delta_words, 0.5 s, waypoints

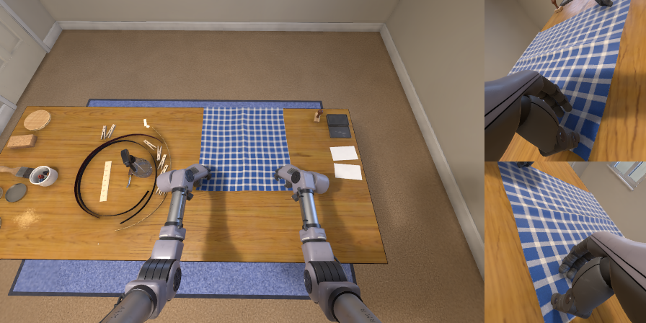R 188 891 294, 0 100 0, -66 0 75, 32, tips 15 23 124, 23 70 125, 5 70 125, -13 70 122, -33 71 109. L -182 890 298, 0 100 0, -68 0 -73, 32, tips 15 -23 124, 23 -71 126, 5 -71 125, -13 -70 122, -33 -71 109. Base. Head 0 66. Camera 910, 0 91 41, 100 0 0

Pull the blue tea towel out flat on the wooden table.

R down 3 near 1 tipaway 0 open 1t500500500i500500500r500500500l500500500 L down 3 away 1 tipaway 0 open 1t500500500i500500499r500501500l500501500
